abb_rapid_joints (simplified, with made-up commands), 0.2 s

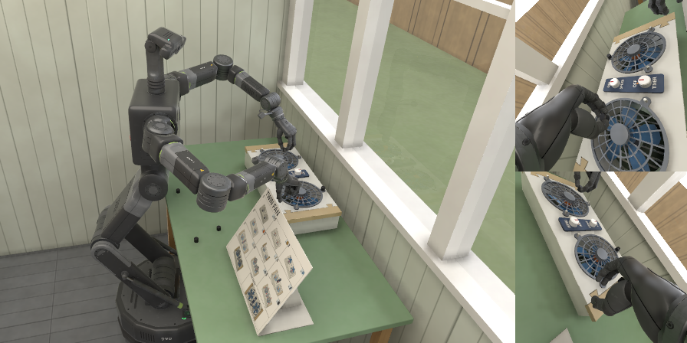R joints 79 58 -89 105 80 -47 3, 484 -202 963, 0 0 -100, 71 70 0, 29, tips 15 25 124, 23 69 125, 6 69 126, -10 40 66, -21 40 59. L joints 96 45 -109 94 85 -38 13, 540 160 978, 0 0 -100, -77 63 0, 9, tips 15 -36 124, 24 -59 125, 6 -60 125, -10 -43 56, -22 -42 50. Torso joints 351. Base. Camera 168 -1621 2006, 12 83 -54, 99 -10 6
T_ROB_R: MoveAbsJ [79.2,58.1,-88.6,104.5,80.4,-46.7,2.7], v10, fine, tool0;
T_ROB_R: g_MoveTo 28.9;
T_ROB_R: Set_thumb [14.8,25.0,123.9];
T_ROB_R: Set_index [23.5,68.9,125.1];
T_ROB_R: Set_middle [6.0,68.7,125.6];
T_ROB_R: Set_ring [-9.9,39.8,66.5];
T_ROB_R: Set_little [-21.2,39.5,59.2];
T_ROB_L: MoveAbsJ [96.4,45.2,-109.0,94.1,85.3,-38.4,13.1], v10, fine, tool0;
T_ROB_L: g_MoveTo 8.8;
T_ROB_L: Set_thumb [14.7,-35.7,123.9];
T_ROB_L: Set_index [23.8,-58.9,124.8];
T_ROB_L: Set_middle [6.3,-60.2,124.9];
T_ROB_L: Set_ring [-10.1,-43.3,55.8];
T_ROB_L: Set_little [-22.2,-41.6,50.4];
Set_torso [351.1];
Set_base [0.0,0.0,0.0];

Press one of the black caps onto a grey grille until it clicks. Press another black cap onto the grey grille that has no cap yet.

T_ROB_R: MoveAbsJ [79.4,58.2,-88.5,104.7,80.5,-47.0,2.7], v10, fine, tool0;
T_ROB_R: g_MoveTo 28.7;
T_ROB_R: Set_thumb [14.7,25.1,123.9];
T_ROB_R: Set_index [23.4,69.3,125.1];
T_ROB_R: Set_ring [-9.9,39.7,66.5];
T_ROB_R: Set_little [-21.0,39.6,59.0];
T_ROB_L: MoveAbsJ [96.2,41.2,-109.6,84.2,81.9,-39.5,22.6], v300, fine, tool0;
T_ROB_L: g_MoveTo 0.0;
T_ROB_L: Set_thumb [16.6,-54.9,116.5];
T_ROB_L: Set_index [21.8,-48.9,121.0];
T_ROB_L: Set_middle [5.9,-50.7,120.8];
T_ROB_L: Set_ring [-10.3,-42.8,55.6];
T_ROB_L: Set_little [-21.7,-41.6,50.9];
Set_torso [349.3];
Set_base [0.1,-0.1,0.0];
